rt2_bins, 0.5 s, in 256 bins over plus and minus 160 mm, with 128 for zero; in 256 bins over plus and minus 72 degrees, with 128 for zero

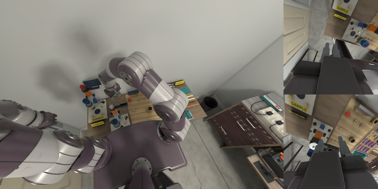R 393 72 315, -1 0 -100, 60 -80 -1, 50. L 231 373 416, 1 0 -100, 14 -99 0, 13. Base. Camera 7 -17 926, 50 -14 -86, -27 -96 0

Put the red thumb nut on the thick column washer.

0 152 107 91 128 128 164 131 128 128 128 128 128 128 220 128 128 128
